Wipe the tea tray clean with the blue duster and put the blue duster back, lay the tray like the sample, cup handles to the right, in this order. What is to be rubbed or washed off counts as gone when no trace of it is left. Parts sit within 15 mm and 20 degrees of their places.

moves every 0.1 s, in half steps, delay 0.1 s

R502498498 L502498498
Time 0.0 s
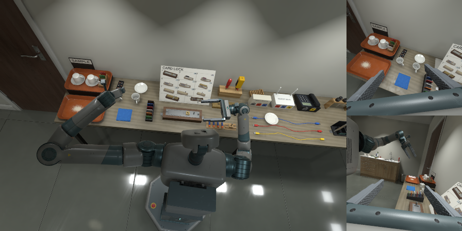C561 R565785415400507496495497600128e647838358 L423761427488573567591482536128e378727317

R518504501500506500500
R542510505498514498500
R575522511496526496500
R607532517494536496500
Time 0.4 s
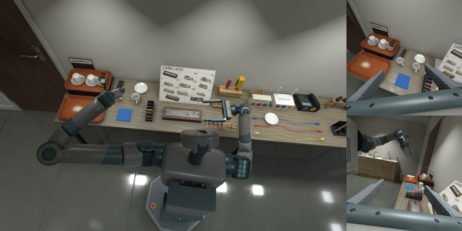C561 R570786416400508501501498600128e650838354 L423761428488573567591482536128e378727318

R631538521492544495500
R643542524490548493500e557502390 L502496496
R649544524490550493500
R651546526490552493500
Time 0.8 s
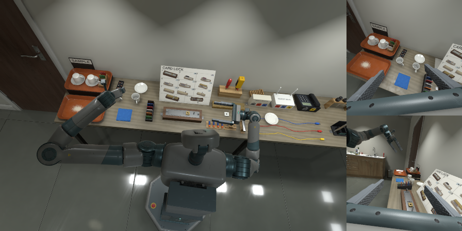C561 R591792420404511525526502597128e659839338 L423761427488573567591482536128e378727318

R653548526490552493500
R655548526490552493500
R657548525488552493500e524494413
R657546525488552493500
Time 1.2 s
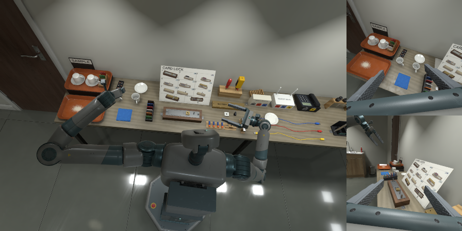C561 R615800425415517550552506586128e665838322 L423761427488573567591482536128e378727318

R659548525488550493500
R659548525488550493500
R659548525488550493500
R659548523488550495500
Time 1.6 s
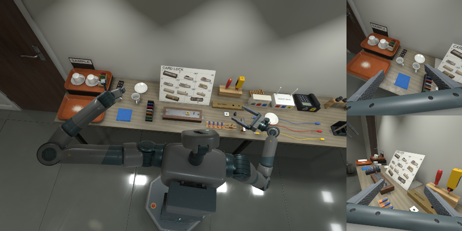C561 R639808429432523570573509568128e667836312 L423761427488573567591482536128e378727318

R659550523486548495500e508492468
R659550523486546495500
R659550523486546493500
R659550523484544493500
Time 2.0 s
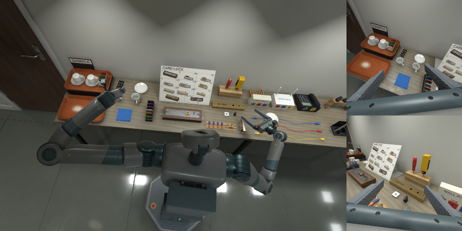C561 R664815433452530582587511547128e669835307 L423761427488573567591482536128e378727318

R659552523484544493500
R659552523482544493500e521482509
R657554523482542493500
R657556525481540491500
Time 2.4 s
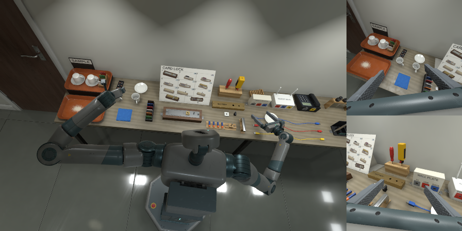C561 R689824436473539588596511525128e673832308 L423761427488573567591482536128e378727318

R653558524479540489500
R649558524475540484500e532470536
R625554520475536484500
R591542516477530484500
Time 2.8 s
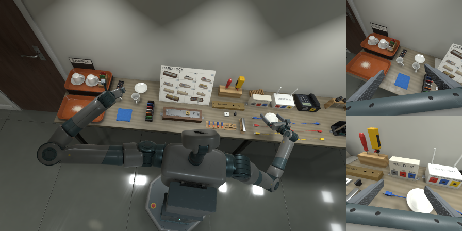C561 R712833440493551586600506504128e677827313 L423761427488573567591482536128e378727318

R555528512483522487500
hold
R510506501
hold
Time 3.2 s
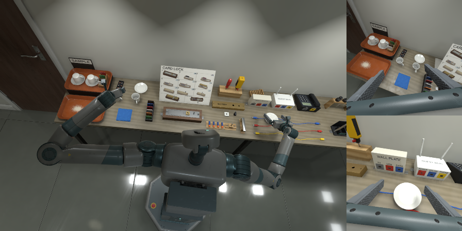C561 R719837442504557582600501495128e679826315 L423761427488573567591482536128e378727318

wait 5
R498496498
hold
hold
hold
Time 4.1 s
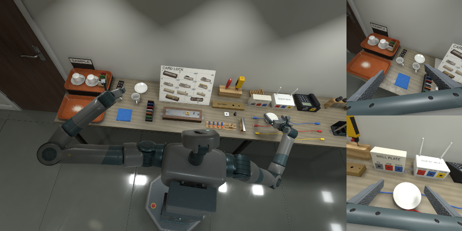C561 R719837442505557582600500494128e679826315 L423761427488573567591482536128e378727318

R502504500500490500500
R506512500500478500500
R512520503500466500500
R514526503500458500500
R516526503500454500500
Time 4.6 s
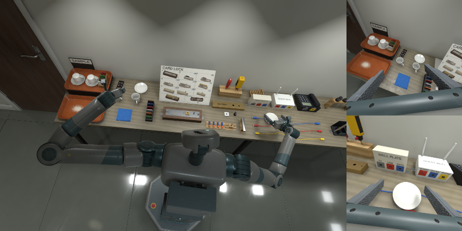C561 R719839442495557582600500506128e682822317 L423761427488573567591482536128e378727318

R516526503500452500500
R516526501500452500500
R514526501500454500500
R508532505502464500500
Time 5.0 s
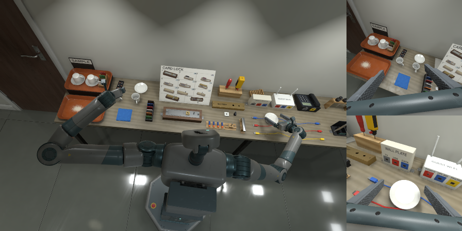C561 R722844443474558578595501531128e687815327 L423761427488573567591482536128e378727318

R501538510502474500500
R495542514
R493536514
R493524510498498498500
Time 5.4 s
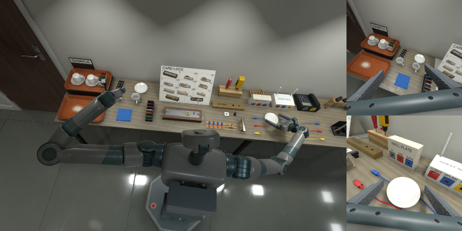C561 R723850445463557574589501545128e687812336 L423761427488573567591482536128e378727318

hold
hold
R500500498
hold
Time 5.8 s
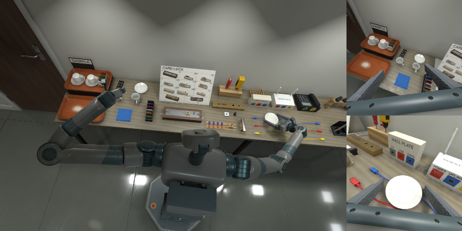C561 R722853446463558573589500545128e687812337 L423761427488573567591482536128e378727318

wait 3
R500496498
hold
hold
R500498498502500500460 L498500498500500500460
R500498498502500500460 L498500498500500500460
R500498498500500500460 L498500498500500500460
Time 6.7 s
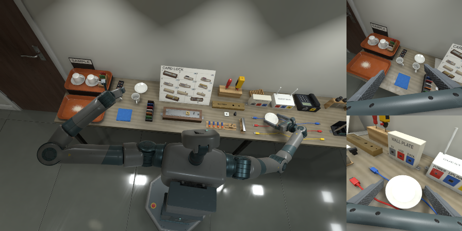C561 R722853446463557573589500545113e687812337 L423761427488573567591482536095e378727318

R500498498500500500490 L500498498500500500472
R500498498500500500490
R500498498500500500490 L500498498
R498488498 L512498507502504500500
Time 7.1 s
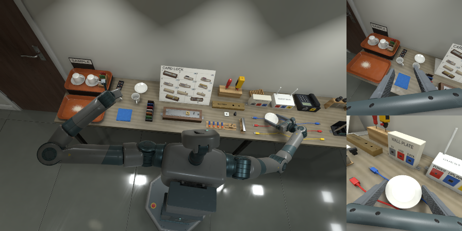C561 R722853446463557573589500545109e687812337 L423761427488573567591482536060e378727318

R498470498e502498498 L531496522502510502500
R494458498 L551494540504518504500
R486458495 L565494550504524506500
R478466495 L570494557506528506500
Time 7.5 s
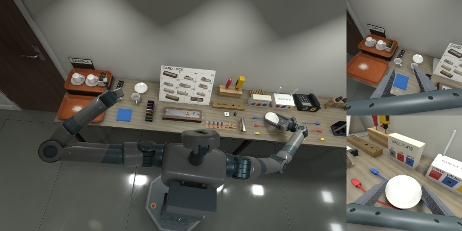C561 R722849445463558573589500545109e687812336 L428760431491572568594483531060e376732328

R471472490 L572494557506528506500
R455470487 L576498559508530507500e516648677
R441468482502502500500 L578502561508532507500e534640675
R425464479 L582504564508532507500e546612655
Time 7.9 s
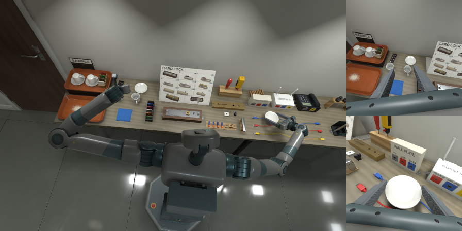C561 R717845444464558573589500545109e687814329 L440760441499570571598486515060e377752353

R406460472502506502500 L588508564507534509500
R390454469500508502500e477540422 L588512564507534509500
R378452466500514502500e471542418 L578516557505532508500
R372452463500518502500e467544424 L569520553506530506500
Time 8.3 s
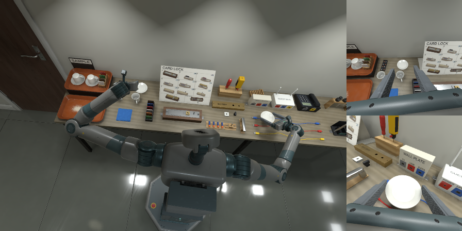C561 R703839441467558574591500541109e684820317 L453762451509568572599490497060e385765373

R372452463502522502500 L574528557508532507500
R378452464502526502500 L586540564507538509500
R394458469502524502500 L597552573509542509500
R413466476502522500500 L597556573509542511500
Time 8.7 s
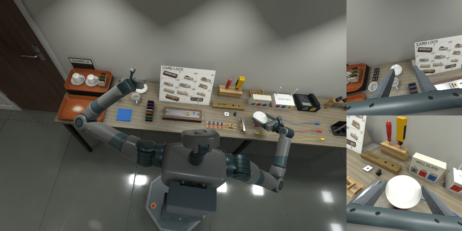C561 R684832435476558578596500529109e678826306 L465766461520567572597494478060e392772383

R435476482502518500500 L580550559507534509500
R453482485502514500500 L557536542506526506500
R471488490 L533520522
R484492493
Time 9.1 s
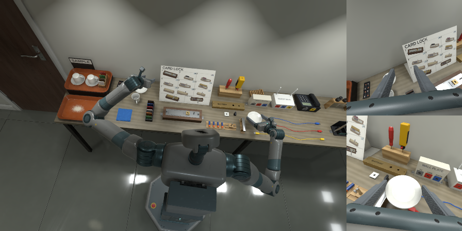C561 R674829433484557580598500519109e674830304 L477774470530565570592500461060e397778389

L506502500
hold
hold
hold
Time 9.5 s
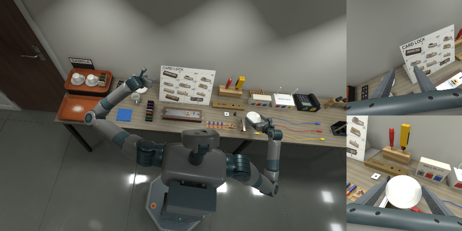C561 R673828432485557581598500518109e674830304 L479775471531565569591500459060e397779389

hold
hold
L498498496
L498496496
hold
L498496496
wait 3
B500504500
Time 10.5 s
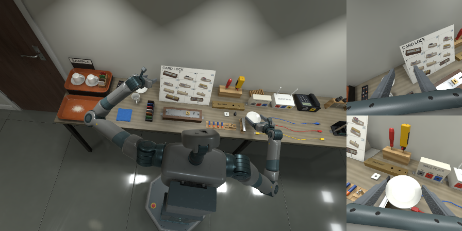C561 R673828432485557581598500518109e674830304 L479775471531565569591500459060e397778389

B499510501
R496496498 B498518501
R492494497500502500500 B497525501
L492500497 B496531501
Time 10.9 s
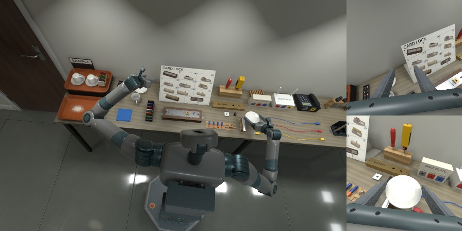C561 R668829433485557581598500519109e667830304 L474774471530565569591501459060e390778388

B496537502
B495543503
B495549503
B494554503
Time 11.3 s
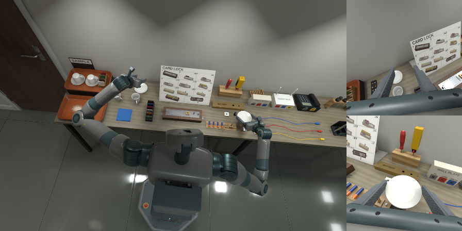C561 R650829434485557580598501519109e649830305 L456775470530565570592501460060e372778387

B494558503
B493562503
B493566503
B492569504
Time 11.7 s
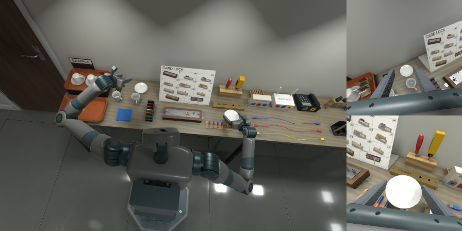C561 R623828435484557580598500519109e623830307 L429775470529565570592500461060e345778386

B492572504
B492573504
B492574504
B492574504
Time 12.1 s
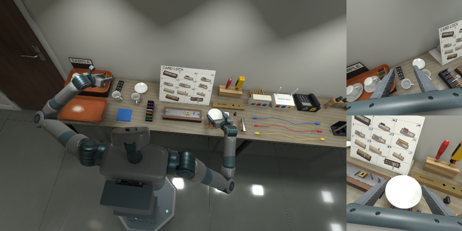C561 R591828436483557580598500520109e592830308 L396775469529565570592500462060e313778384

B492574504
B492572504
B492571504
B493569504
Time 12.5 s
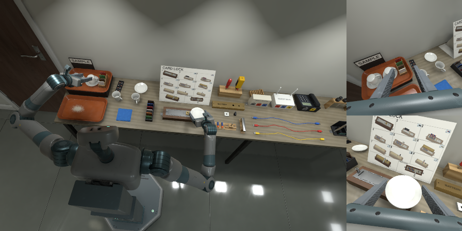C561 R557828437482557580598500522109e561830309 L362775468528565571593500463060e280778382

B493566503
B493562503
B493557503
B494553503
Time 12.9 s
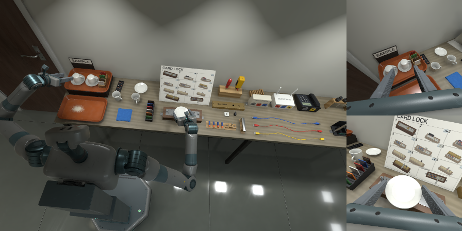C561 R528828438482557580597500522109e534830309 L333775466527565571593500464060e253778380

B495548503
B496542502
B496536502
R504500499 B497530501
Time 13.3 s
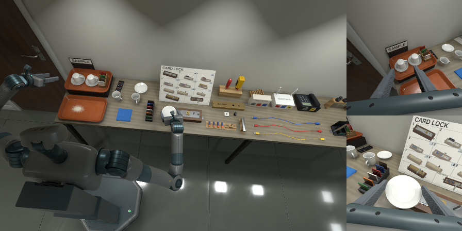C561 R507828438481557580597500523109e515830310 L311775465527565571593500464060e234779378

B498523501
B498516501
B499509501
hold
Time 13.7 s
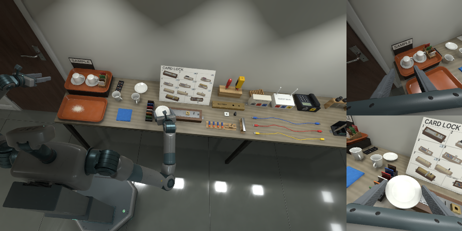C561 R498828438481557580597500524109e507830310 L302775464527565571594500465060e226779377

hold
hold
hold
hold
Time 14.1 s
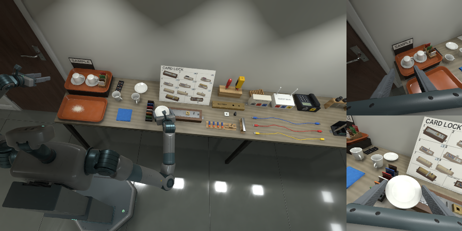C561 R498828438480557580597500524109e508830310 L303775464526565571594500465060e226779378

L517508492500502500500
L538518489500506500500
L559526483500510500500
L569532481500514500500
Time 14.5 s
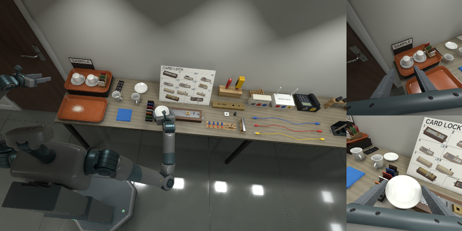C561 R498828438481557580597500524109e507830310 L305776464528565571593500463060e227780379

L588542475500520500500
L607552469500526498500
L625560466500530498500e552558537
L634564463500532498500e559564540
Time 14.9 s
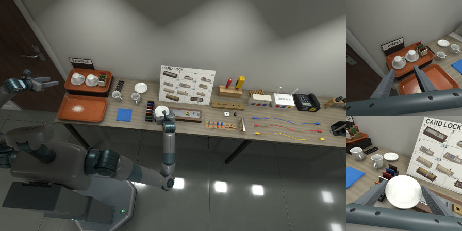C561 R498828438481557580597500524109e507830310 L319783460535565567589500454060e233786383

L638564461502532498500e571564543
L640566462502530500500e573566544
L638566461502528498500e577564540
L638568461500526498500e584566539
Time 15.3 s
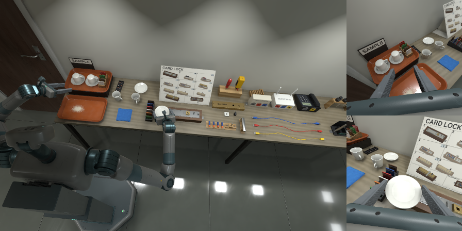C561 R498828438481557580597500524109e507830310 L341794455546565561580500440060e244796390

L636568461500524498500e588568536
L636566461500522498500e595568532
L636566461500520498500e597566529
L634568461500520498500e600566523
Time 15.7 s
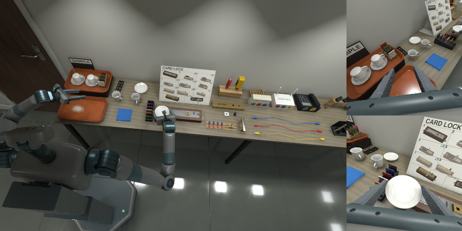C561 R498828438481557580597500524109e507830310 L362805449554564555571500430060e258807396

L634568463500518500500e602564519
L634568465502516500500e605564514
L634570465502514498500e608562506
L632570465502512498500e607560502
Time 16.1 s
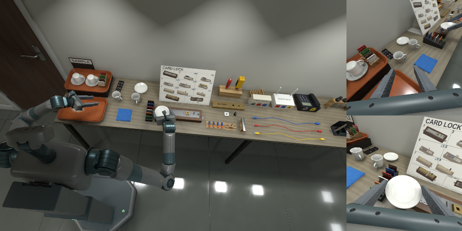C561 R498828438481557580597500524109e507830310 L384816444559564549564500424060e274817398

L629572466e607558496
L627572468500508498500e606556490
L621570471
L608568474
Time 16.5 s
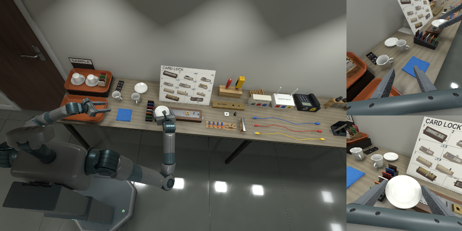C561 R498828438480557580597500524109e507830310 L404827439562563547561500420060e291825397

L585556481502504498500
L558544489
L531528494
hold
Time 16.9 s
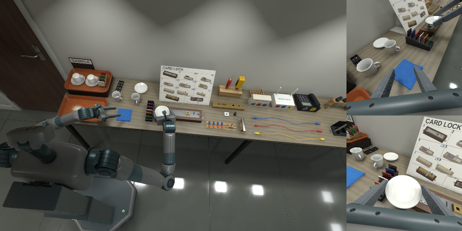C561 R498828438480557580597500524109e507830310 L418836437563563546559500419060e299830395

hold
hold
hold
L505514505
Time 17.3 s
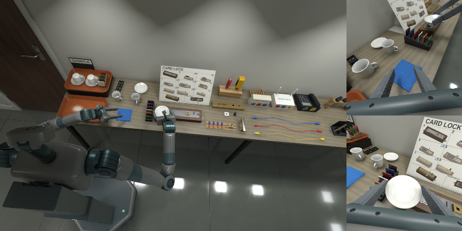C561 R498828438480557580597500524109e507830310 L419838437563563546559500419060e300830395

L515534510e512514487
L522556517e519520480
L528568520
L526568519
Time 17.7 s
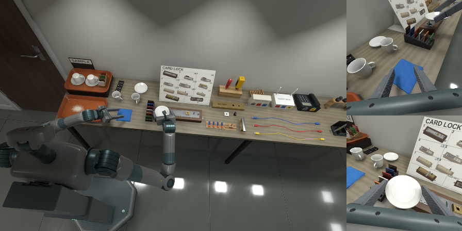C561 R498828438480557580597500524109e507830310 L422845439563563546559500419060e302833393

L524560517
L517548512
L511534507e506500501
L506520503e501496506
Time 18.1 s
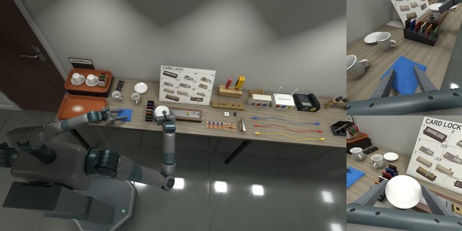C561 R498828438480557580597500524109e507830310 L425853442563563546559500419060e304834391

hold
hold
hold
hold
hold
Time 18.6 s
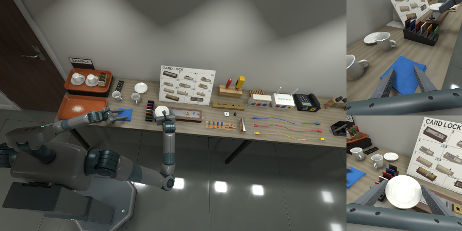C561 R498828438480557580597500524109e507830310 L426853442564562546559500419060e303834392

L498512500498498502490
L498512500498498502490
L498512500498500504490
L498512500498500504490
L498512500498500504490
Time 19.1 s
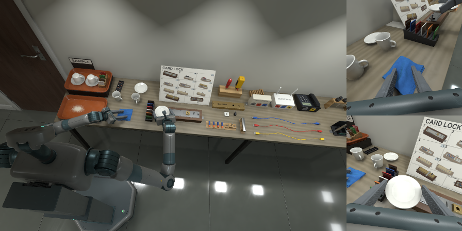C561 R498828438480557580597500524109e507830310 L426853442564562546559500419041e303833392

L496512499498500502490
L496512499500500502490
L496512498500500502490
L496512498498498504490
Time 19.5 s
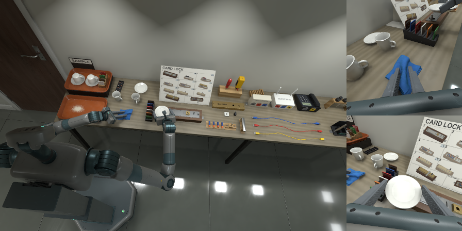C561 R498828438480557580597500524109e508830310 L426853442564562546559500419022e303833392

L496512498498498504490
L496512498498498504492
L494512499498500504494
hold
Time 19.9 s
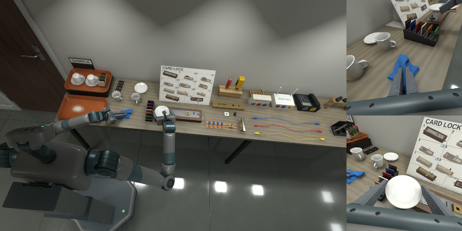C561 R498828438480557580597500524109e508830310 L426853442564562546559500419005e304834392

hold
hold
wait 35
L494500497
L494480497
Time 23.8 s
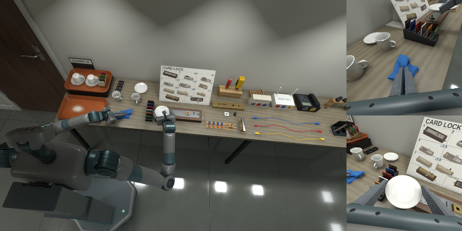C561 R498828438480557580597500524109e508830310 L426853442564562546559500419005e303833392

L494458499500498502500
L496440499500496502500
L486430502500490500500e514486516
L465432504500480500500
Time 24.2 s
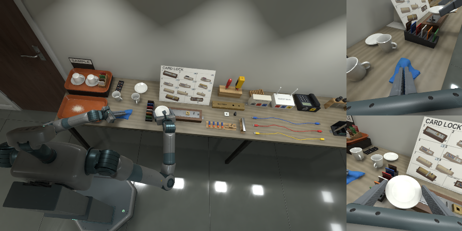C561 R498828438480557580597500524109e508830310 L426848442562563547560500420005e304831395

L436432510500470500500
L403432516500464500500
L376436520500460500500e458496495
L360442524500460500500e442496493
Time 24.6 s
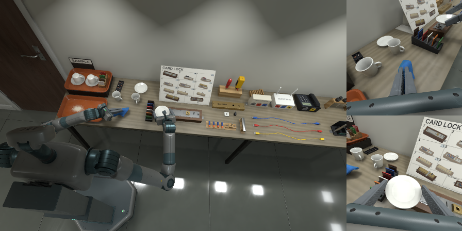C561 R498828438480557580597500524109e507830310 L416837444555563555571500430005e301830395

L352452525500462500500e433496487
L347464527500464500500e423494484
L345474528500466500500e416494479
L343482528500466502500e413492475
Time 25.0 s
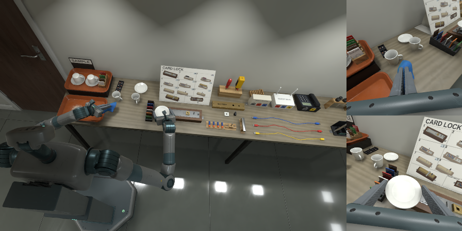C561 R498828438480557580597500524109e507830310 L393830448543563565584499445005e290830393

L343488528502466502500e409492470
L343496528502464502500e408492466
L343504528502464500500e406492460
L343510530500464500500e407490454
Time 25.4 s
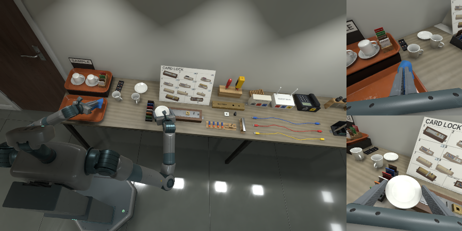C561 R498828438480557580597500524109e507830310 L369829453530563572592500461005e275828388

L343516530500466500500e410488448
L345522530500466500500
L345526530500466502500
L347528531500468500500
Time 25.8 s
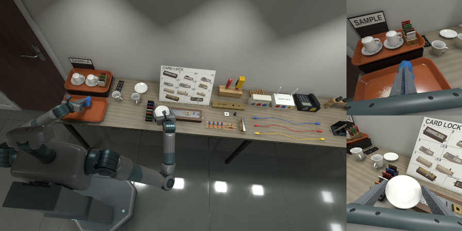C561 R498828438480557580597500524109e507830310 L345831458517563576598499479005e261826379

L355530528500476500500e415476439
L366530525502482500500
L391526520
L420520514
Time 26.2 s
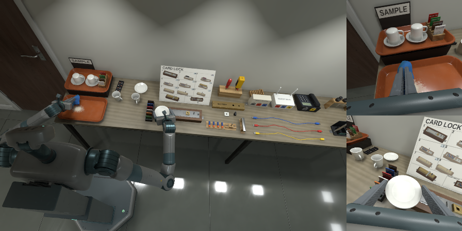C561 R498828438480557580597500524109e507830310 L323836462507563577600499492005e248822370

L448512509
hold
L488500500500498502500
hold
